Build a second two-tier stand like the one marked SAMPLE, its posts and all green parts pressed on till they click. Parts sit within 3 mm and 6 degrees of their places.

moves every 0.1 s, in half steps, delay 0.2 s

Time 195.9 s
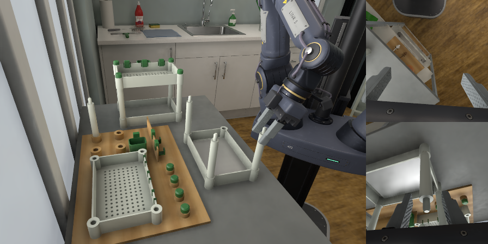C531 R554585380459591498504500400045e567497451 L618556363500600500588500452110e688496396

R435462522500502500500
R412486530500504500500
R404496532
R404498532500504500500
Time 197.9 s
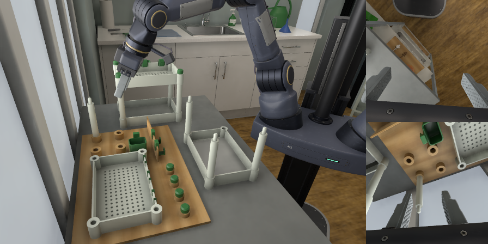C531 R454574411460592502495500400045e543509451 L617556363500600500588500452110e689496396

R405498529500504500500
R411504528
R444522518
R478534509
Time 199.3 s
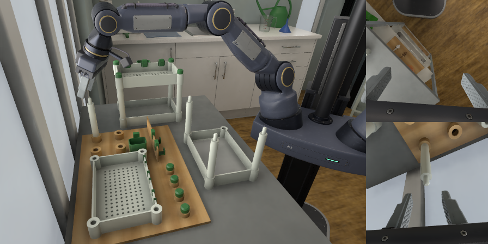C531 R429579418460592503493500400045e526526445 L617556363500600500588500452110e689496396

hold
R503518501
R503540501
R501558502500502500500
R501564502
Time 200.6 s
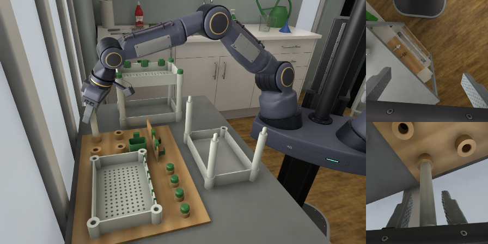C531 R429602418459591503492500400045e524529444 L617556363500600500588500452110e689496396

R503498501500500500460
R503498501500500500460
R503496501500500500460
R503496501500500500462
hold
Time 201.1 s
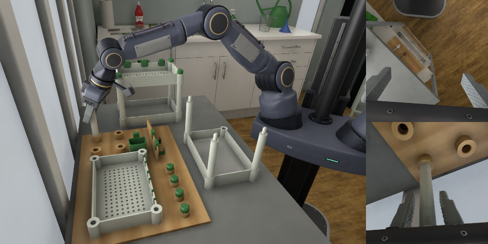C531 R429602418459591503492500400024e524529444 L617556363500600500588500452110e689496396

hold
R503494501
R503478501
R505456502
R515440503500502500500
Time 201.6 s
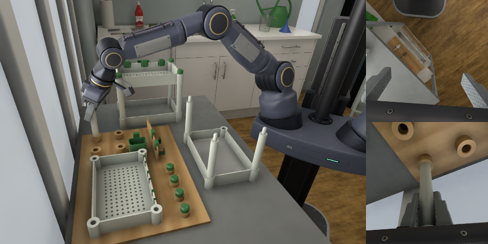C531 R429601418459591503492500400019e525528444 L617556363500600500588500452110e689496396

R530434509500506500500
R558448520500514500500
R585468530500522500500
R600480532500526500500
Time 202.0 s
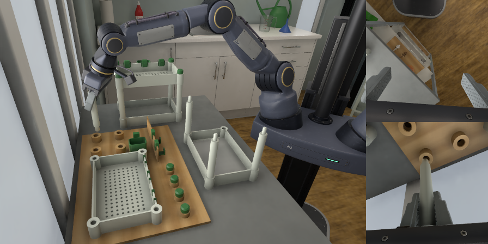C531 R434589419459591504488500401019e531520446 L617556363500600500588500452110e689496396

R604486531500526500500
R603488530502526499500
R604488527502526499500
R602486523502526499500
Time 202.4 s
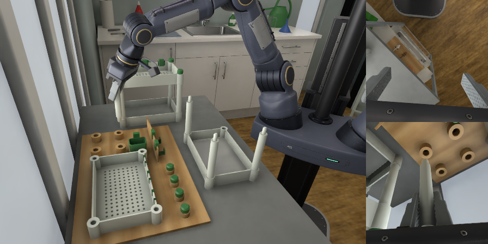C531 R455585426460591512470499405019e547506453 L617556363500600500588500452110e688496396

R605486524499528498500
R606486522499528498500
R606486517502526499500
R606488513502526499500
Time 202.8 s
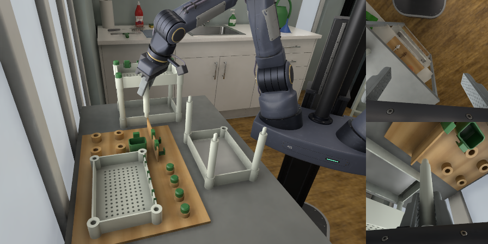C531 R480582432464591520449499414019e558499465 L617556363500600500588500452110e688496396

R606488513502528499500
R605486511500526500500
R608486509500526500500
R607486506502526499500
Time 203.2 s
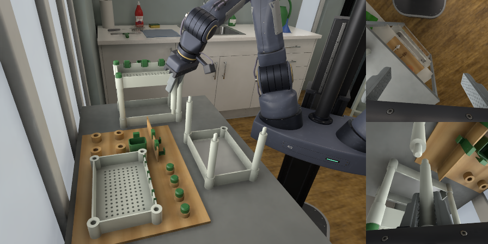C531 R500580434468591527435500424019e564498478 L617556363500600500588500452110e688496396

R609486502502528499500
R608488500502528499500
R606494499499526498500
R589524497499522498500
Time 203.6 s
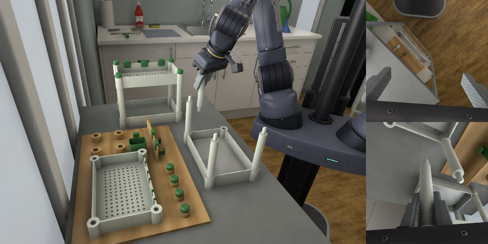C531 R523578435473591532422499438019e566499486 L617556363500600500588500452110e688496396

R573552498502518499500
R542560498502510499500
R515552499
R503530501
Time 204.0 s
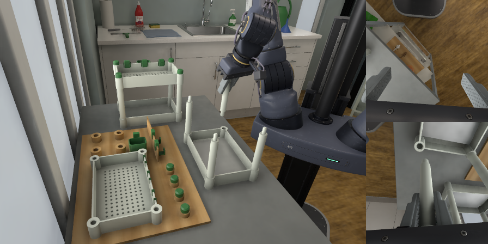C531 R541585435479591537413500450019e565499483 L617556363500600500588500452110e688496396

R503508501
hold
hold
hold
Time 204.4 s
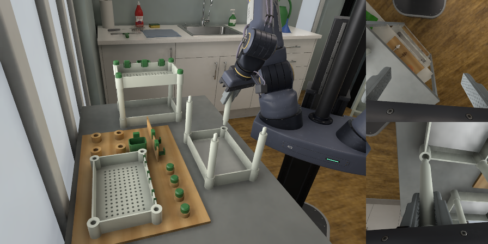C531 R542591435479591536413500451019e565498480 L617556363500600500588500452110e688496396

hold
R499500503
R498502501
hold
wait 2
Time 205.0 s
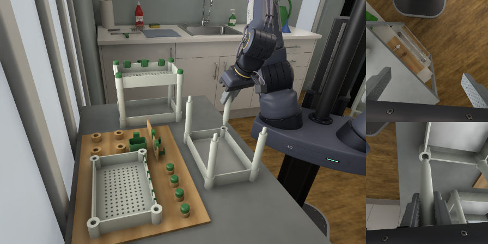C531 R541591435479591536413500450019e565498480 L617556363500600500588500452110e688496396

R502508504497500499500
R502518504
R502518504
R501518502
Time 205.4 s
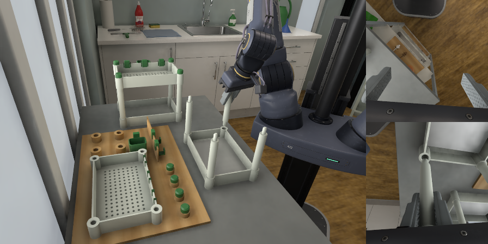C531 R541592435480591535413500450019e565498480 L617556363500600500588500452110e688496396

R501522502
R501526502
R503524501
R503520501
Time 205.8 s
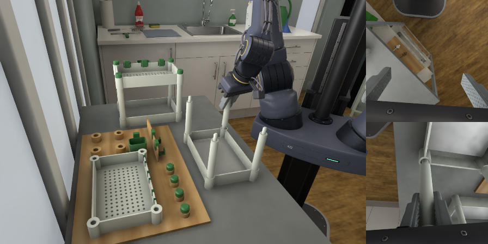C531 R541597435480591536413500451019e564498476 L617556363500600500588500452110e688496396

R501522502
R501528502
R501530502
hold
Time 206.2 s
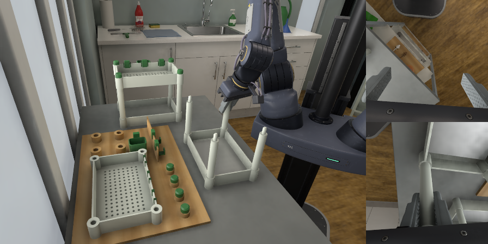C531 R541599435479591536413500450019e564497474 L618556363500600500588500452110e688496396

hold
hold
R501518502
R501506502
R501498502
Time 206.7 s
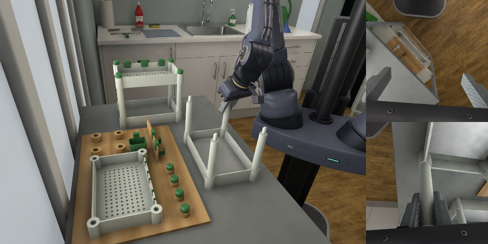C531 R541599435479591536413500450019e564498474 L618556363500600500588500452110e688496396

R501494502
hold
hold
hold
R503494501
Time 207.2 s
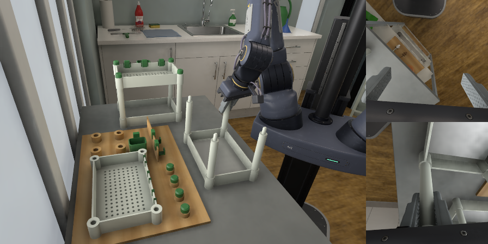C531 R541599435480591536413500450019e564498475 L617556363500600500588500452110e688496396

R503494501500500500526
hold
R503496501
hold
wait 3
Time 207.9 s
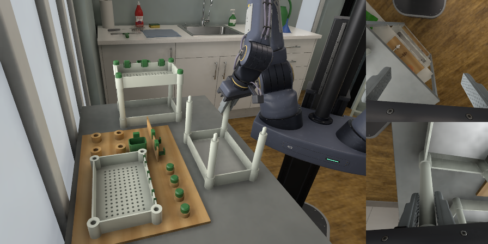C531 R541599435480591536413500450037e564498475 L617556363500600500588500452110e688496396

hold
R501496502
R501472502
R503446501
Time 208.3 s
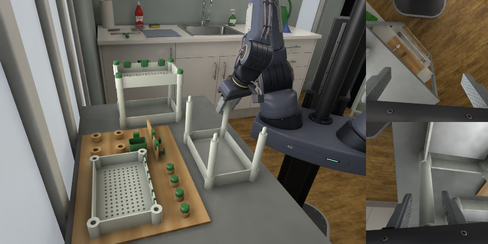C531 R541598435480591536413500450045e564498475 L617556363500600500588500452110e688496396

R504426503
R501414502
R495408498500498500500
R487412489499494498500
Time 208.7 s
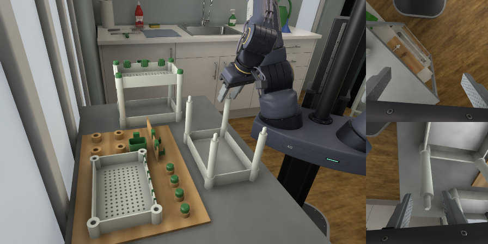C531 R541583435480591535413500450045e565499485 L617556363500600500588500452110e688496396

R466438470497482495500
R444472453497472490500
R430500444496466488500
R429518442496464488500
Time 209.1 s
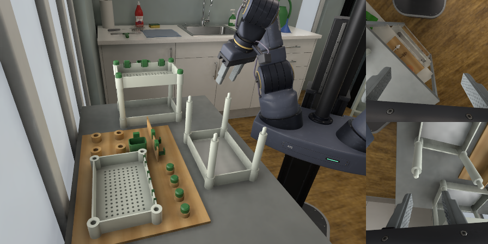C531 R534570429480593531420503440045e565499484 L618556363500600500588500452110e688496396

R428524445495464491500
R428524447495464491500
R427524450494464489500
R425524451494464489500
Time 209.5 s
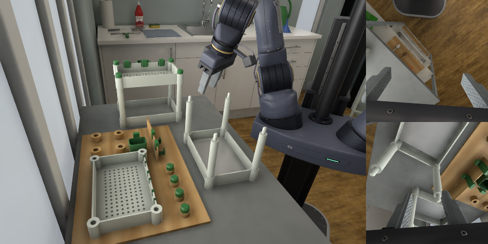C531 R518574416481595523439507421045e563498470 L617556363500600500588500452110e688496396

R427524455493464490500
R425524456493464490500
R422524459494464489500
R423524461494464489500
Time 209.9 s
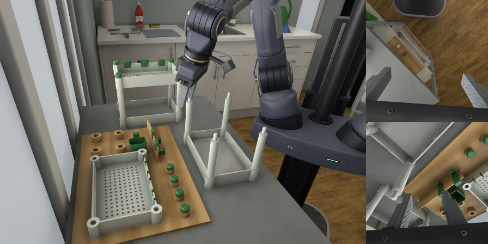C531 R501580405484598514464507407045e557500457 L617556363500600500588500452110e689496396

R423524464494464489500
R422522466495464491500
R423522468495464491500
R419524470494464489500
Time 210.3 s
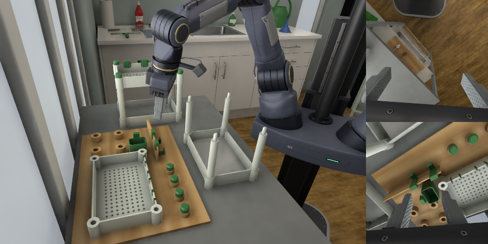C531 R484585397490599507491506401045e546508445 L617556363500600500588500452110e689496396

R417526471494464489500
R421530473494464489500
R435550480494470492500
R451572487495478496500
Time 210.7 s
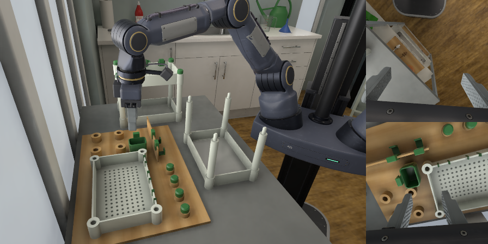C531 R466591390498600502518502402045e531525435 L617556363500600500588500452110e689496396

R474570493497488499500
R490556498
R500528500
R503506501
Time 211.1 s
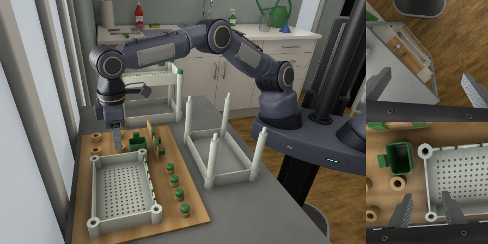C531 R459606388500600500529500404045e524538431 L617556363500600500588500452110e689496396

hold
R503496501500500500500
hold
hold
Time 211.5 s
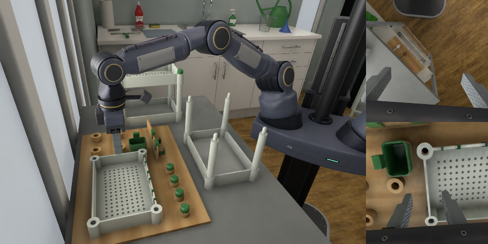C531 R459607388500600500529500404045e524538431 L617556363500600500588500452110e689496396

R503498501
hold
R504498500
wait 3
R503516501500500500489
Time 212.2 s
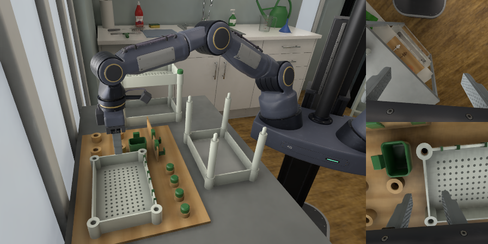C531 R459608388500600500529500404045e524538431 L617556363500600500588500452110e689496396

R504536503
R504548503
R503550501
R502540499
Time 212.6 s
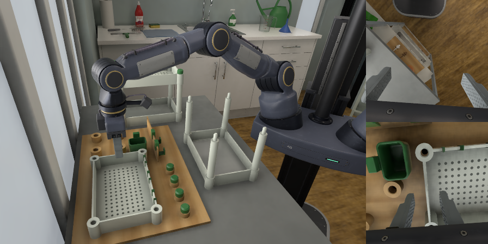C531 R459614388500600500529500404034e523539431 L617556363500600500588500452110e689496396

R503526501
R503510501
hold
hold
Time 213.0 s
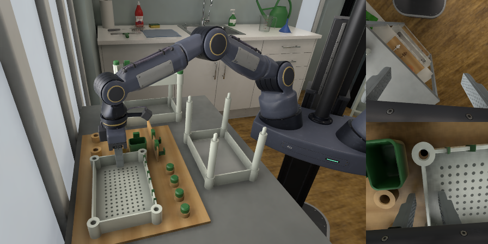C531 R459621388500600500529500404034e522542431 L617556363500600500588500452110e689496396

R503498501501500502466
hold
hold
hold
hold
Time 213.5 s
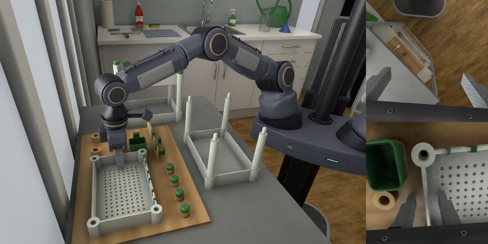C531 R459621388500600500529500404034e522541430 L617556363500600500588500452110e689496396

hold
hold
hold
R501492502
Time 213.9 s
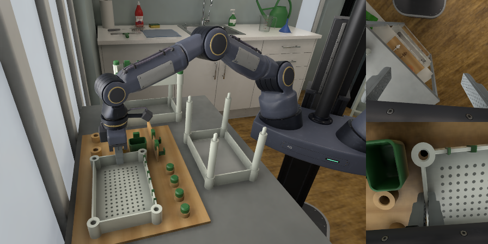C531 R459621388500600500529500404004e522541430 L617556363500600500588500452110e689496396

R501472502
R503446501
R504416500
R503396501
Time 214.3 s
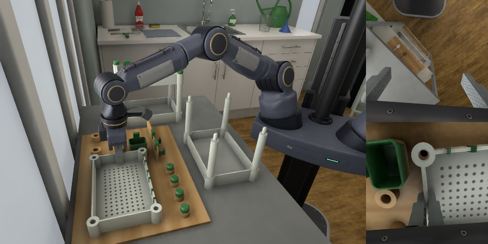C531 R459618388500600501529501404004e523540431 L617556363500600500588500452110e689496396

R506392503
R515394508
R531400516
R546408528499502498500
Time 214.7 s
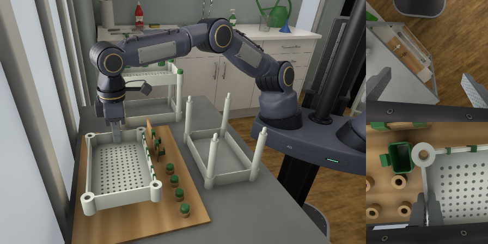C531 R459596389499600501529501404004e526533432 L617556363500600500588500452110e689496396

R565428538
R580444546
R591464550
R593476553
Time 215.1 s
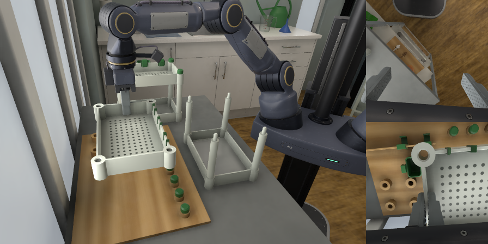C531 R470579396500600501528501404004e537516442 L617556363500600500588500452110e689496396

R596482554
R594484555
R596484554499502498500
R593484553
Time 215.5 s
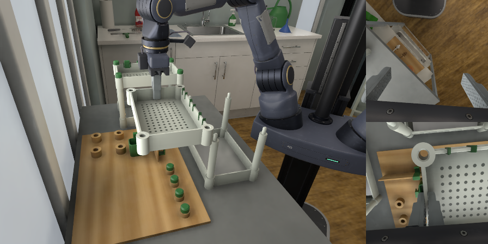C531 R490574407500600501528501404004e551502460 L617556363500600500588500452110e688496396

R593484553
R593484553
R596486554
R587492550
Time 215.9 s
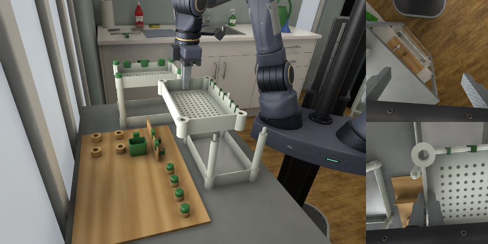C531 R511571419500600501527501404004e564498478 L617556363500600500588500452110e688496396

R560514534
R529534517
R509526504
hold
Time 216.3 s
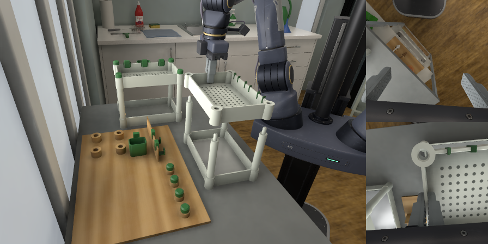C531 R526573428500600501527501404004e571499490 L618556363500600500588500452110e688496396

hold
hold
hold
R502508499496500500500
R502518499
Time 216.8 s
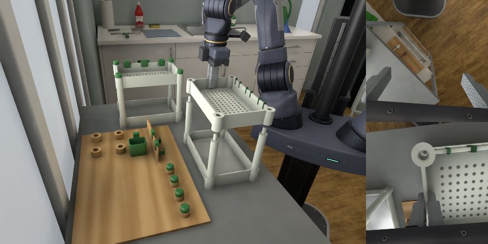C531 R526575428500600501527501404004e571499489 L617556363500600500588500452110e688496396

R503518501
R501516502
R501516502
R503518501
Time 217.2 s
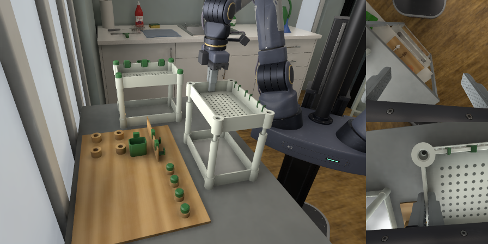C531 R526579428500600499527499404004e571499489 L617556363500600500588500452110e688496396

R503518501
R503516501
R503508501
hold
